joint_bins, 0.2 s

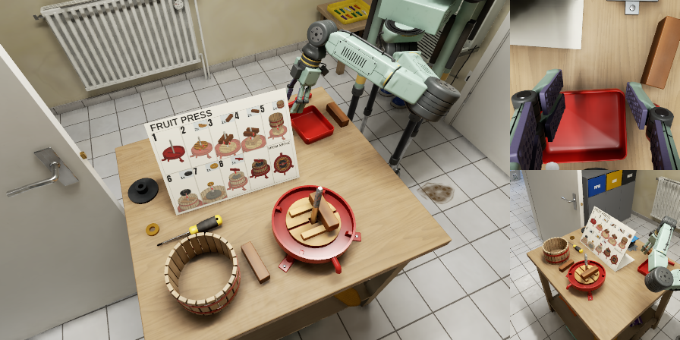R joints -42 101 66 131 -96 -92 -64, 594 -179 134, 30 -15 -94, -46 -89 0, 63. Torso joints 589. Base. Camera 1299 290 857, -44 -42 -80, -65 76 -4

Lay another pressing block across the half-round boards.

149 125 138 134 137 136 130 133 128 128 128 128
